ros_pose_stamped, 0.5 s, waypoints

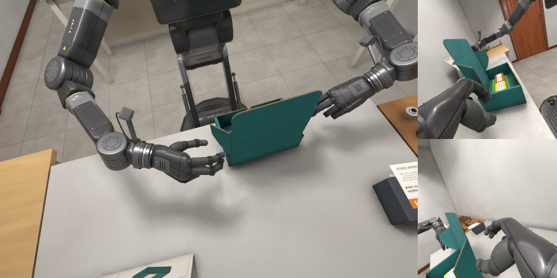R 536 -66 1004, -27 84 -46, 86 43 29, 55, tips 15 12 124, 23 81 125, 6 82 125, -10 40 66, -21 39 60. L 435 278 905, -14 -39 -91, -30 89 -34, 30, tips 15 -24 125, 24 -69 126, 6 -69 125, -10 -40 66, -22 -39 59. Base. Camera 763 -57 1467, -49 -1 -87, 20 97 -12
right_pose: {position: {x: 0.5363, y: -0.0657, z: 1.0044}, orientation: {x: -0.384, y: -0.764, z: -0.371, w: 0.361}}
right_gripper: {position: 0.0547}
right_thumb: {thumb_x: 0.0149, thumb_y: 0.0121, thumb_z: 0.1241}
right_index: {index_x: 0.0234, index_y: 0.0815, index_z: 0.1254}
right_middle: {middle_x: 0.0063, middle_y: 0.0821, middle_z: 0.1251}
right_ring: {ring_x: -0.0098, ring_y: 0.0398, ring_z: 0.0656}
right_little: {little_x: -0.0213, little_y: 0.0389, little_z: 0.0595}
left_pose: {position: {x: 0.4346, y: 0.2779, z: 0.9054}, orientation: {x: 0.135, y: -0.968, z: 0.190, w: 0.097}}
left_gripper: {position: 0.0296}
left_thumb: {thumb_x: 0.0150, thumb_y: -0.0245, thumb_z: 0.1246}
left_index: {index_x: 0.0236, index_y: -0.0688, index_z: 0.1257}
left_middle: {middle_x: 0.0061, middle_y: -0.0694, middle_z: 0.1252}
left_ring: {ring_x: -0.0098, ring_y: -0.0397, ring_z: 0.0656}
left_little: {little_x: -0.0216, little_y: -0.0389, little_z: 0.0592}
base: {forward: 0.0000, left: 0.0000, turn_left: 0.000}

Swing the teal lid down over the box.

right_pose: {position: {x: 0.5152, y: -0.0503, z: 1.0015}, orientation: {x: -0.388, y: -0.739, z: -0.383, w: 0.397}}
right_gripper: {position: 0.0549}
right_thumb: {thumb_x: 0.0153, thumb_y: 0.0127, thumb_z: 0.1241}
right_index: {index_x: 0.0236, index_y: 0.0803, index_z: 0.1257}
right_middle: {middle_x: 0.0060, middle_y: 0.0810, middle_z: 0.1254}
right_ring: {ring_x: -0.0100, ring_y: 0.0404, ring_z: 0.0660}
right_little: {little_x: -0.0210, little_y: 0.0391, little_z: 0.0593}
left_pose: {position: {x: 0.4347, y: 0.2778, z: 0.9053}, orientation: {x: 0.133, y: -0.969, z: 0.189, w: 0.092}}
left_gripper: {position: 0.0297}
left_thumb: {thumb_x: 0.0150, thumb_y: -0.0244, thumb_z: 0.1246}
left_index: {index_x: 0.0237, index_y: -0.0690, index_z: 0.1257}
left_middle: {middle_x: 0.0059, middle_y: -0.0698, middle_z: 0.1254}
left_ring: {ring_x: -0.0099, ring_y: -0.0400, ring_z: 0.0655}
left_little: {little_x: -0.0213, little_y: -0.0391, little_z: 0.0590}
base: {forward: -0.0002, left: 0.0005, turn_left: 0.000}
